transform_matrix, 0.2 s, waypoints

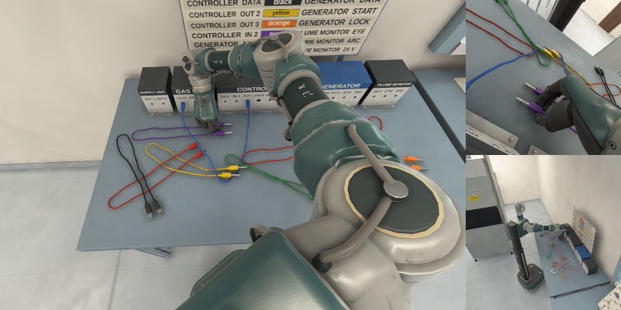R 527 -287 815, 0 -15 -99, -84 53 -8, 11, tips 15 31 125, 24 59 126, 6 55 124, -10 40 66, -22 39 59. Base. Head -37 60. Camera 105 -44 1441, 39 -30 -87, -61 -79 0
matrix: -0.537 -0.844 -0.001 0.527 -0.834 0.532 -0.145 -0.287 0.123 -0.077 -0.989 0.815; gripper: 0.011; thumb: 0.015 0.031 0.125; index: 0.024 0.059 0.126; middle: 0.006 0.055 0.124; ring: -0.010 0.040 0.066; little: -0.022 0.039 0.059
base: 0.000 0.000 0.000
head: -0.653 1.052

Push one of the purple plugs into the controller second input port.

matrix: -0.538 -0.843 0.000 0.527 -0.833 0.532 -0.149 -0.288 0.125 -0.080 -0.989 0.812; gripper: 0.000; thumb: 0.016 0.048 0.120; index: 0.023 0.050 0.123; middle: 0.006 0.053 0.123; ring: -0.010 0.040 0.064; little: -0.021 0.039 0.057
head: -0.652 1.051
